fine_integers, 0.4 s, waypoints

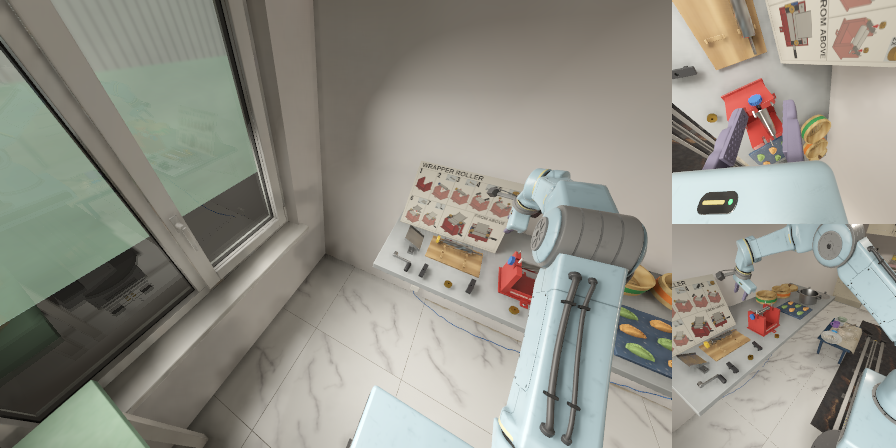R 796 -3 259, 45 -1 -89, 89 -1 45, 43. Base. Camera 12 226 749, 64 37 -67, 50 -87 0
79573,-330,25895,19770,19459,4584,4302,0,0,0

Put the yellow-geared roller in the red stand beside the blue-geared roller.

81487,8892,14830,20087,19451,4272,4601,1,-3,-1
